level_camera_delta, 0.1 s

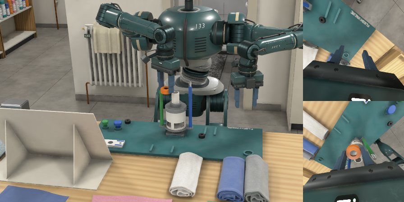R 30 658 1618, 0 100 0, -67 0 74, 43. L 327 720 1588, 0 100 -1, 99 0 14, 56. Base. Camera 886, -2 40 92, 100 4 0

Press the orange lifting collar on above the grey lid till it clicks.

R526499529500500500491 L500499500 B500500500
